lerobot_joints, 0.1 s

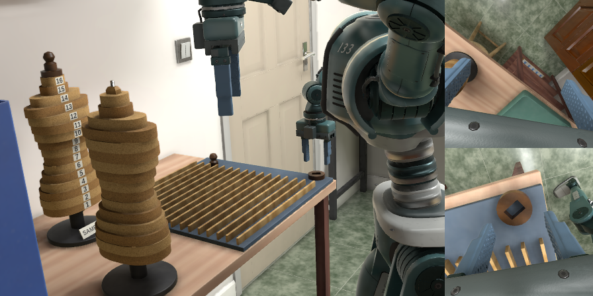R joints 65 115 -110 123 73 -50 -46, 165 -487 77, -1 0 -100, -86 51 1, 60. L joints -2 120 32 114 -50 100 -143, 316 327 468, 0 0 -100, 0 100 0, 110. Torso joints 489. Base. Camera 214 1140 654, 14 -94 -31, -99 -12 -8
{"right_j1.pos": 64.8, "right_j2.pos": 114.6, "right_j3.pos": -109.5, "right_j4.pos": 123.3, "right_j5.pos": 73.4, "right_j6.pos": -49.9, "right_j7.pos": -46.2, "right_grip.pos": 54, "left_j1.pos": -2.1, "left_j2.pos": 120.5, "left_j3.pos": 31.7, "left_j4.pos": 113.9, "left_j5.pos": -49.9, "left_j6.pos": 100.4, "left_j7.pos": -142.9, "left_grip.pos": 100, "t1.pos": 489.1, "forward.pos": 0.0, "left.pos": 0.0, "turn_left.pos": 0.0}

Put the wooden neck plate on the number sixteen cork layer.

{"right_j1.pos": 64.8, "right_j2.pos": 114.6, "right_j3.pos": -109.5, "right_j4.pos": 123.3, "right_j5.pos": 73.4, "right_j6.pos": -49.9, "right_j7.pos": -46.2, "right_grip.pos": 58, "left_j1.pos": -2.1, "left_j2.pos": 120.4, "left_j3.pos": 31.7, "left_j4.pos": 113.9, "left_j5.pos": -49.9, "left_j6.pos": 100.4, "left_j7.pos": -142.9, "left_grip.pos": 100, "t1.pos": 489.1, "forward.pos": 0.0, "left.pos": 0.0, "turn_left.pos": 0.0}
